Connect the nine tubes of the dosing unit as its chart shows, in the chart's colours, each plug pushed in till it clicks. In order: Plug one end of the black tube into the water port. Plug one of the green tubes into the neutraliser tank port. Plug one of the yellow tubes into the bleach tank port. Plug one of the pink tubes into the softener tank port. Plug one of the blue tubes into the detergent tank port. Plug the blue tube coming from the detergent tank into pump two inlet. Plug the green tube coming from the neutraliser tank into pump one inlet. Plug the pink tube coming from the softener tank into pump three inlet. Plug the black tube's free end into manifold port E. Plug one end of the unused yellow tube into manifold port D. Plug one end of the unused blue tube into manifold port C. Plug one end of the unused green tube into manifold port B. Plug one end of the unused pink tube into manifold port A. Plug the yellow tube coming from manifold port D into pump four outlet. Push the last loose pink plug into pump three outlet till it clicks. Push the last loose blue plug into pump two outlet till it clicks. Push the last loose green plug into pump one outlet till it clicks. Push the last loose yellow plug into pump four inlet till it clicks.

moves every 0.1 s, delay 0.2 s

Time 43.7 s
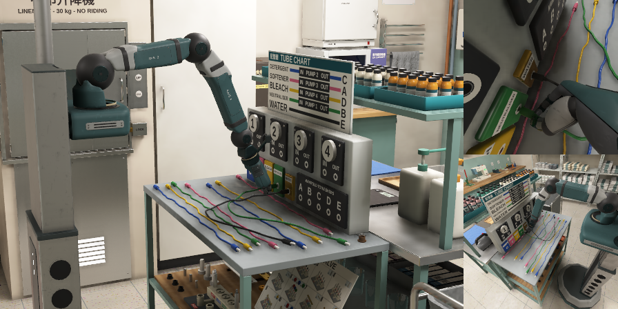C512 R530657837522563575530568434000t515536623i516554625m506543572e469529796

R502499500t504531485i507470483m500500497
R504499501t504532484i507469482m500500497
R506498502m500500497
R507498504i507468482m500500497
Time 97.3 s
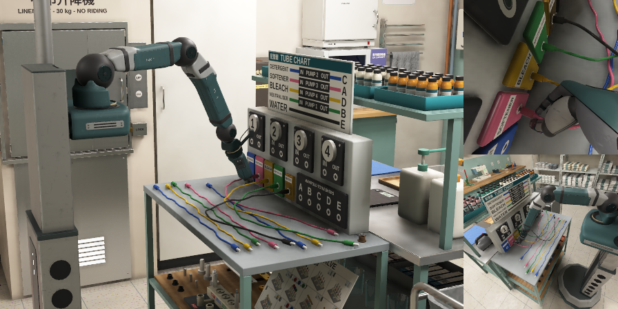C512 R514657872520555581527577442003t515533624i516559626m507544574e457534813

Rt500499500i500498499
Rt501510497i502488495m500500499
Rt502521492i504477490m500500497
Rt503530486i506469483
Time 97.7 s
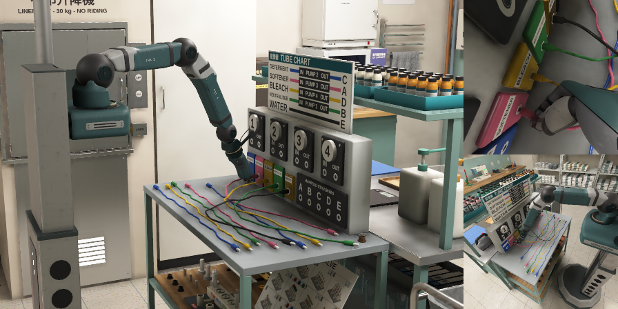C512 R514657872520555581527577442000t515534624i516555625m507544574e457534813

Rt502523490i504476488m500500497
Rt501516494i503483493m500500497
Rt501515495i503484494m500500497
Rt501521492i502478490m500500497
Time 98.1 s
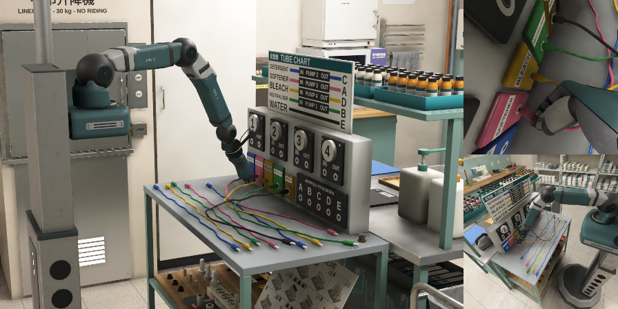C512 R514657872520555581527577442000t517536624i518554625m507544570e457534813

R504499501t501524490i501474487m500500497
R506499502t501528488i501471485m500500497
R506499503t503531486i505468482m500500497
R507498505t504534483i507466479m500500497
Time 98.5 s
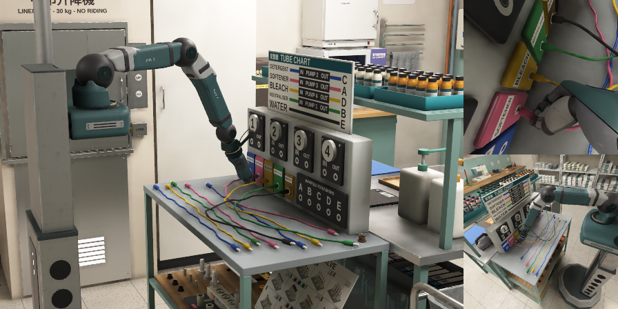C512 R514657872520555581527576441000t515536624i517553626m507544566e457534813

R509497506i508465479m500501498
R511496508501501499500
R513496509t506534483m500501499
R515495511
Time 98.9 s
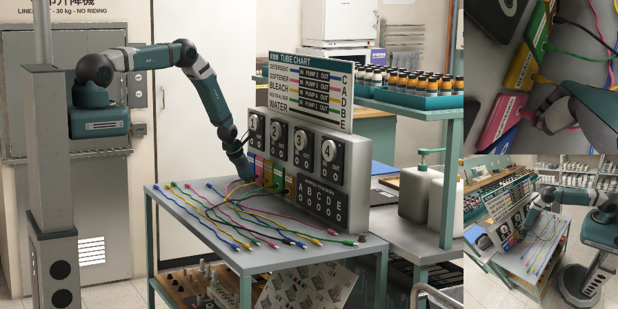C512 R515657872519556581526576441000t514536624i516553626m507544563e457535813

R515494512
R516494512
R515494512
R515493513502500498500
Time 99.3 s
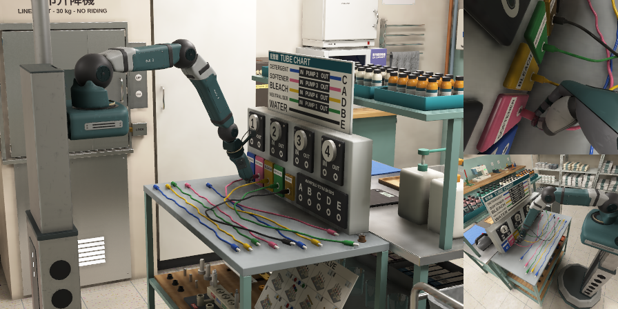C512 R515657872519557580525576440000t513537624i516554626m507545563e457535813

hold
hold
hold
R505499505
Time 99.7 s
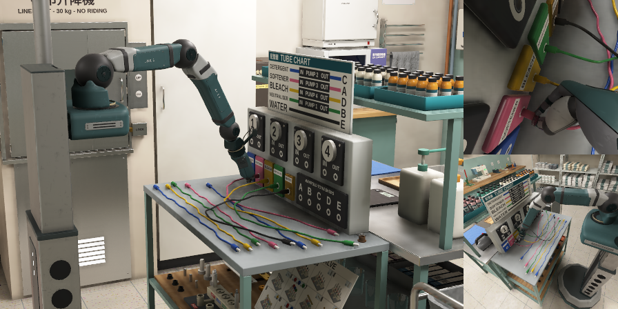C512 R516656872519557580525576440000t513537623i516554626m507545563e457535813

R499502500
R498502500
hold
hold
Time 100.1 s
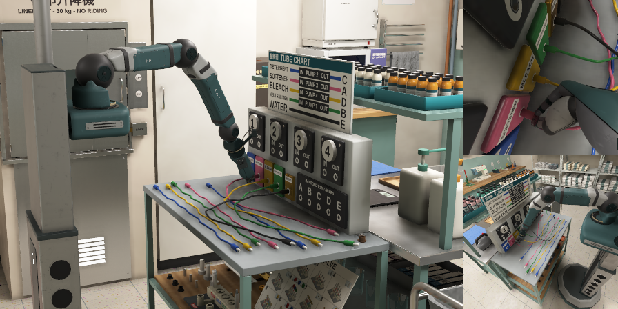C512 R516657872520555581526577441000t514537624i516554626m507545563e458534813

Ri508464480
Rt504525489i505474487m500500502
Rt502507497i501495496m500499504
Rt501494500i499510499m500499509
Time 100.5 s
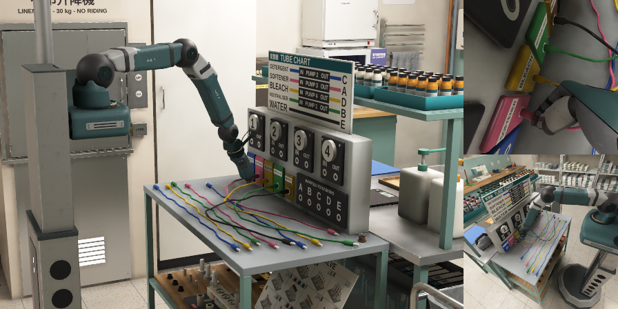C512 R516657872520555581526577441000t514536624i516553626m507545563e457534813

Rt501492501i499512500m500498509
Rt501491501i499512500m499500506
R500500499t500495501i499506501
Rt500499500i500501500m500500502
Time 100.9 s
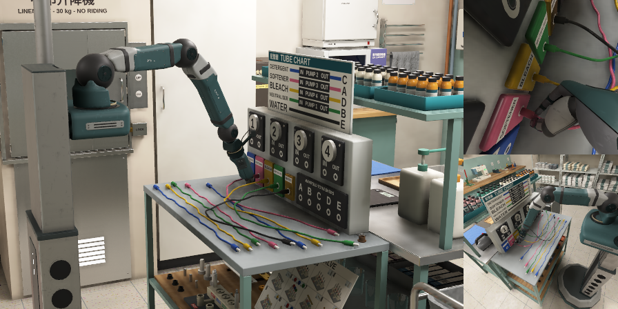C512 R515657873520555581526577441007t515531624i516563625m507543572e457534813

R500499498m500500501
R500494493i500498500
R498489487500501500500
R491484483
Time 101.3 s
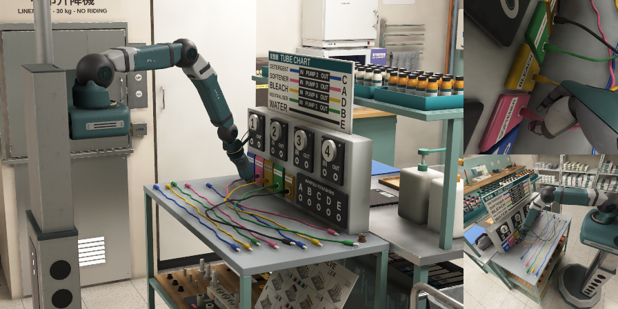C512 R515657872520555581527577441012t515528624i515566625m506543574e457533813

R483481483500499500500
R472479486499493497500
R465480489498486493500
R469487496496477488500
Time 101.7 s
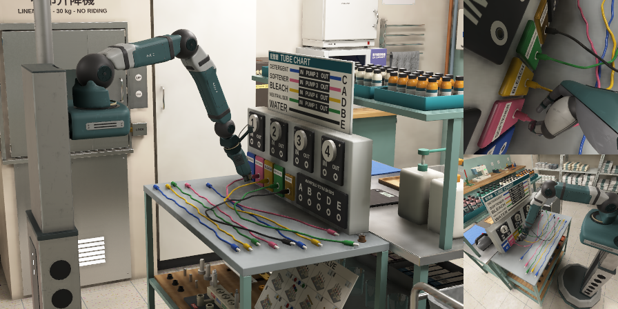C512 R509649864519555581530576442011t515528624i515565626m506544574e456521811

R478494504494471484500
R483499508493469482500
R483499508493470481500
R482498508493470480500
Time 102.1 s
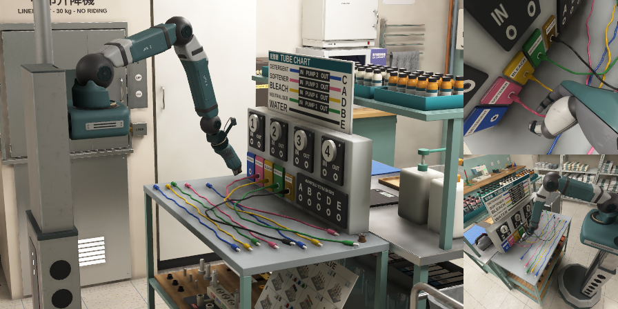C512 R499645864503558581560564452011t515528624i515565626m506544574e453516811

R482498508492470479500
R482499509491471478500
R482499509491472478500
R481501509491473478500
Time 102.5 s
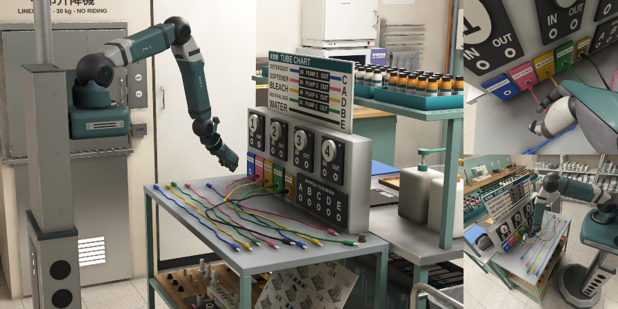C512 R490645867487570570593534484011t515528624i515565626m506544574e451516813

R480506509492475479500
R480517509494480483500
R481527508495485488500
R486526506497491494500
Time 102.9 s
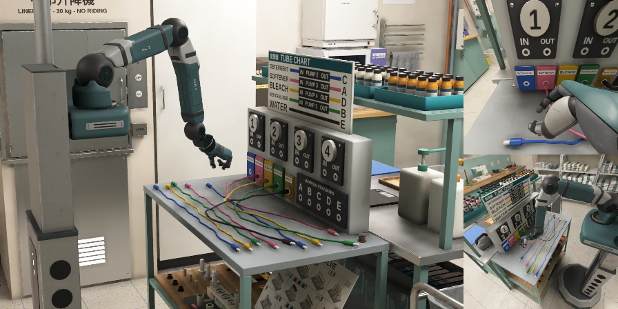C512 R483647869486580558599507514011t515528624i515565626m506544574e449520817

R491520504499496498500
R496510502
R498504500
hold
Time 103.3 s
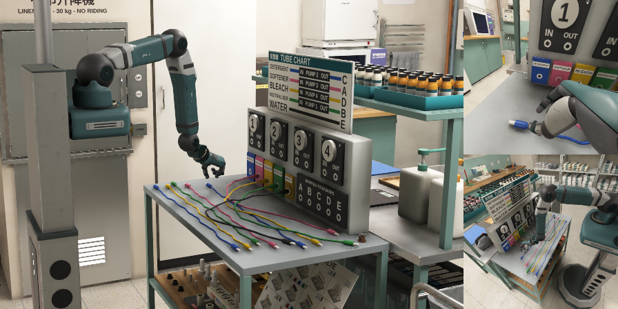C512 R478657871486583553597500525011t515528624i515565626m506544574e448528820

hold
R499506504500499500500
R498513509
R497518512501498500500
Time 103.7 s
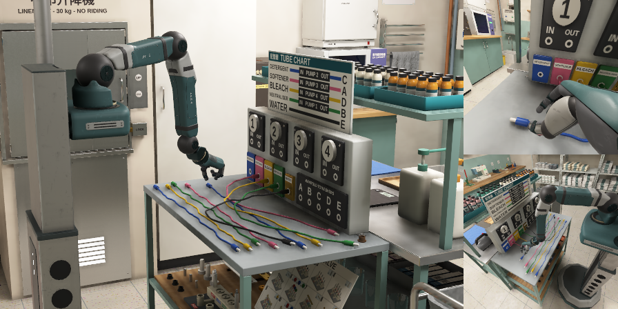C512 R478657871486583553597500525011t515528624i515565626m506544574e448529821

R496518512
R497514509
R498509505500499500500
R499507504
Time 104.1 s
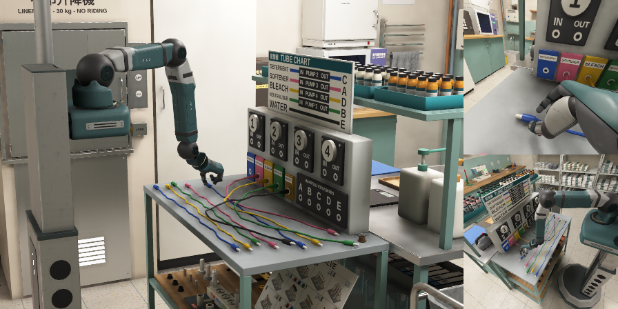C512 R476665876485583554596500527011t515528624i515565626m506544574e447537823

R499505504
R499505502
Rt499500500
Ri499501500
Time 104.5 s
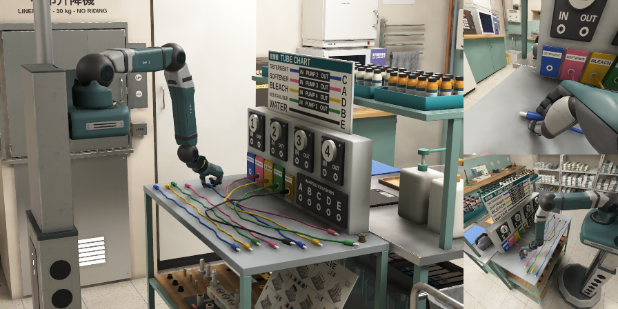C512 R476666878484583554596500528010t516529624i515564625m506544574e446539824

Rt498500500
Rt499504500i500496500
hold
Rt499504500i500495500
Rt499504500i501494500
Rt499504500
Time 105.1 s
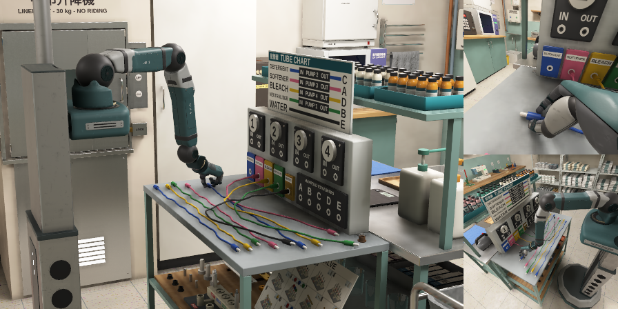C512 R476666878484583554596500528007t516531624i516562626m506544574e446539823

Rt499501499i500498499
Rt499511497i501488496m500500499
Rt500521492i503478491m500500497
Rt502528488i505472487
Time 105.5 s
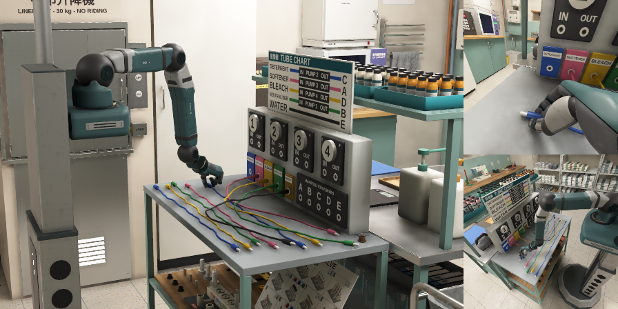C512 R476666878485583554596500528005t517532624i516560626m506544574e446539824

R499503499i505474487m500500497
R499502499i505473487m500500497
R499501500m500500497
R499500500m500500497
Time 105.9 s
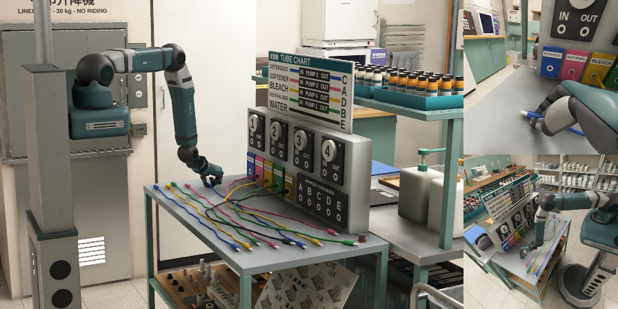C512 R476666878484583554596500528002t517534624i516558625m506544571e446539824

R499499500
R499497500t501524491i504476489m500500497
R499495500t500516494i502483493m500500497
R500495500t500512497i502488496m500500497
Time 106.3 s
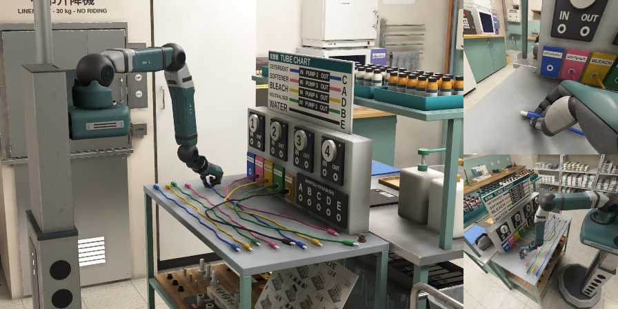C512 R476666878484583554596500528002t517534624i516558625m506544567e446538824

R500497500t500512496m500500497
Rm500501498
Rt501513496m500501498
hold
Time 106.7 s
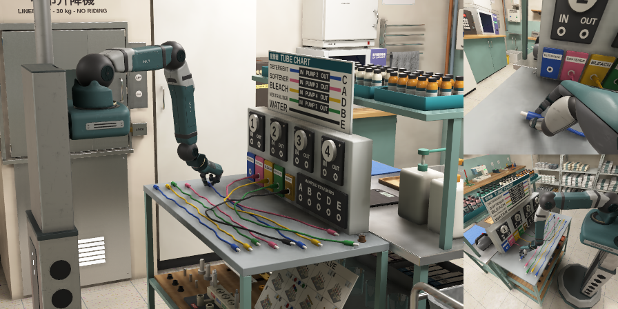C512 R476665878484583554596500528003t516533624i516559625m506544563e446537823

R500498499
R501490497
R503480494500502500500
R504468491502505504500
